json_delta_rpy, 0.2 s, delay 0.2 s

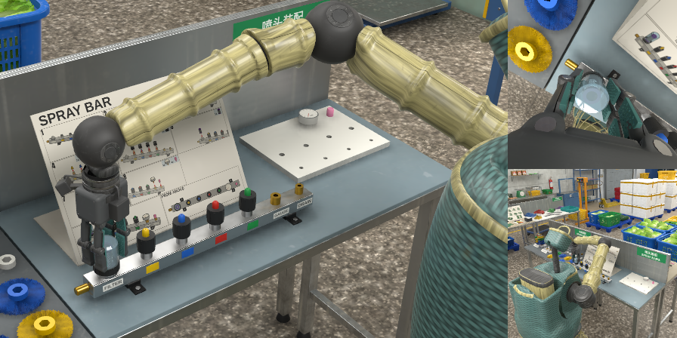R 655 370 92, 1 0 -100, 18 -98 0, 43. Base. Camera -344 1092 1050, 56 -63 -54, -72 -69 4

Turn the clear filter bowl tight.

{"arm": {"position": {"x": -0.7, "y": 0.4, "z": -0.2}, "rotation": {"roll": 0.3, "pitch": 0.1, "yaw": -23.4}, "grip": 0.33}}
